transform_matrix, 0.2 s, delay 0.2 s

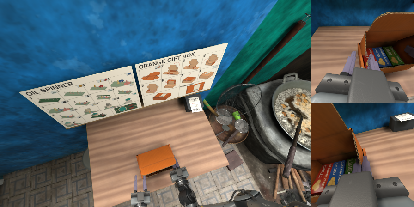R 235 -124 941, 95 8 -29, 7 -100 -5, 6. L 172 83 974, 92 -9 -37, -14 -98 -11, 36. Base. Head -12 66. Camera 218 -12 1843, 40 -9 -91, -21 -98 0
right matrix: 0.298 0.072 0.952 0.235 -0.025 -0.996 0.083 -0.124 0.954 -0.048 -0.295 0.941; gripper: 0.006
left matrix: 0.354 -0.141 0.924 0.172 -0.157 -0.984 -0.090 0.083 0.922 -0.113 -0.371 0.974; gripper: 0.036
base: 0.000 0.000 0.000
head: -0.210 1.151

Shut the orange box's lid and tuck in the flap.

right matrix: 0.298 0.072 0.952 0.236 -0.023 -0.996 0.083 -0.124 0.954 -0.047 -0.295 0.940; gripper: 0.000
left matrix: 0.349 -0.629 0.695 0.172 -0.505 -0.751 -0.426 0.115 0.789 -0.203 -0.580 1.013; gripper: 0.058
